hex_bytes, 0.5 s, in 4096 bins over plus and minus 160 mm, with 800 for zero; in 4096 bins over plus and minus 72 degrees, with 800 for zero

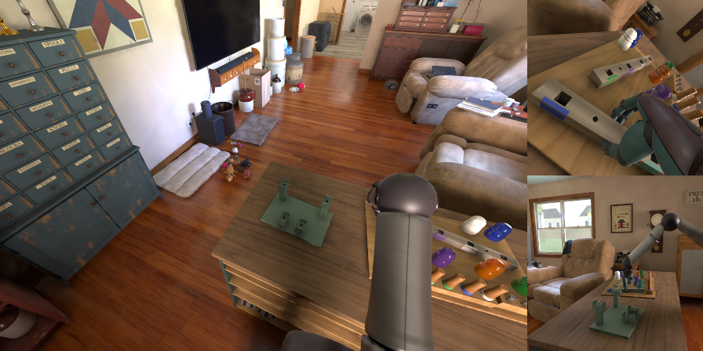R 519 759 466, 0 100 1, 99 0 -15, 32, tips 15 24 124, 23 70 125, 7 70 125, -9 40 58, -21 39 53. Base. Camera 796, 0 69 72, 100 0 0

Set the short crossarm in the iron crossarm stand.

8007113A08007FE7A9D2B8007E681980280C80C80080D80C7F480A7F77F98117F1800800800
